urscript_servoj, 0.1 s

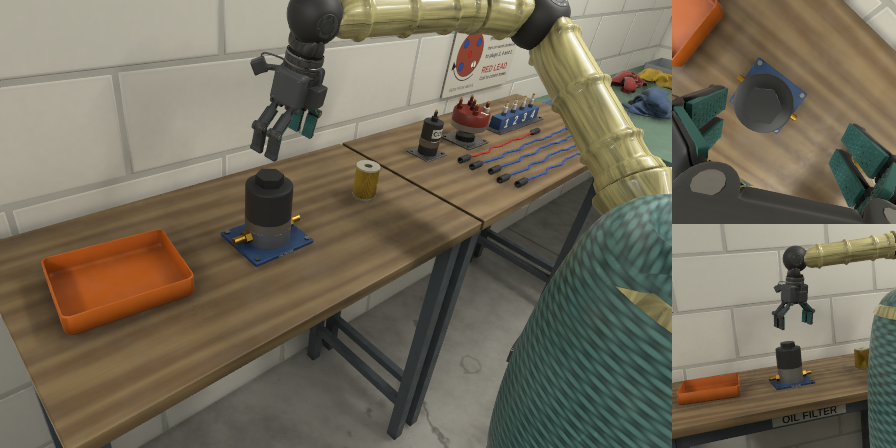R joints 126 27 76 102 112 82 58, 697 27 1053, 19 5 -98, 23 -97 0, 112. Torso joints 460. Camera 123 616 1428, 49 -67 -55, -76 -64 11
servoj([2.1954, 0.4710, 1.3347, 1.7832, 1.9558, 1.4226, 1.0201])
rq_move(0)
set_torso([0.460])

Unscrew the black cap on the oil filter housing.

servoj([2.1658, 0.3994, 1.3416, 1.6803, 2.0529, 1.4928, 0.9826])
